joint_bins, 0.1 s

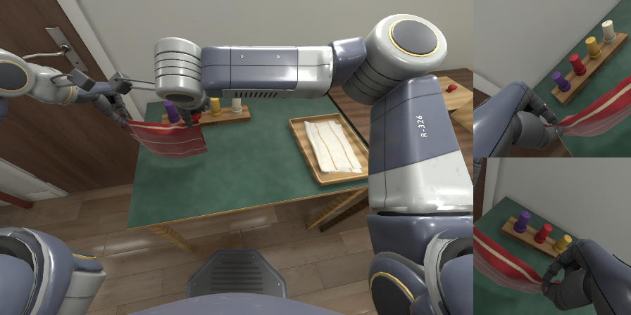R joints -2 109 -90 88 70 -84 90, 461 126 216, 1 10 -100, 100 8 2, 0, tips 17 39 123, 20 53 124, 7 45 63, -10 43 56, -22 42 51. L joints 77 85 -65 105 83 -78 21, 475 315 214, 1 -10 -100, -99 13 -2, 0, tips 15 -37 125, 17 -51 126, 7 -45 62, -10 -43 56, -22 -42 50. Torso joints 466. Base. Head 0 55. Camera 105 2 556, 57 0 -82, 0 -100 0

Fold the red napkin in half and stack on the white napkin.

128 128 128 128 128 128 128 0 128 128 128 128 128 128 128 128 128 128 128 128 128 128 128 128 128 128 128 128 128 128 0 128 128 128 128 128 128 128 128 128 128 128 128 128 128 128 128 128 128 128 128 128
